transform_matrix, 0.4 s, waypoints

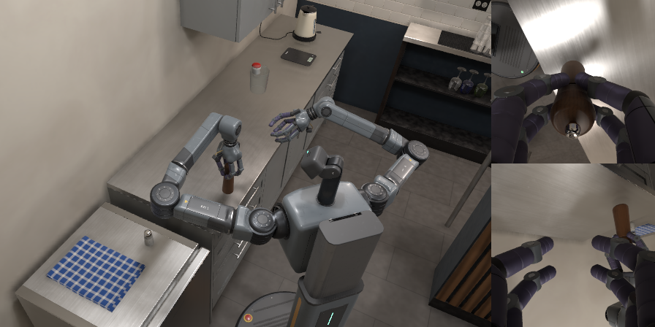R 622 -58 1154, 21 79 -57, -97 26 0, 49, tips 22 -34 176, 22 34 176, -22 34 176, -22 -34 176. L 508 207 1063, 1 -1 -100, 92 38 1, 6, tips 23 11 174, 22 -14 174, -22 -22 175, -22 22 176. Camera -801 678 2449, 67 -28 -69, -33 -94 7
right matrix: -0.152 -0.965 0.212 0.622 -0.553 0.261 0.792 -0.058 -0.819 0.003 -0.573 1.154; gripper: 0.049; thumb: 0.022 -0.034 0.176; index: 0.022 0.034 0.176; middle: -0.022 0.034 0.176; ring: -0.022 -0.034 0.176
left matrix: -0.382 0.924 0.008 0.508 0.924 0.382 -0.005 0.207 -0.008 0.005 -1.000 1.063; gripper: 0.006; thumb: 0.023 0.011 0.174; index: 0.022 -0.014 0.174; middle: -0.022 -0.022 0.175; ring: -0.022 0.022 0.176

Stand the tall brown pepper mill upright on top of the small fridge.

right matrix: -0.152 -0.965 0.213 0.622 -0.553 0.262 0.791 -0.057 -0.819 0.003 -0.574 1.154
left matrix: -0.457 0.889 -0.005 0.431 0.889 0.457 -0.004 0.328 -0.001 -0.007 -1.000 1.065; gripper: 0.000; thumb: 0.022 -0.004 0.167; index: 0.022 0.009 0.163; middle: -0.022 0.005 0.164; ring: -0.022 -0.006 0.164
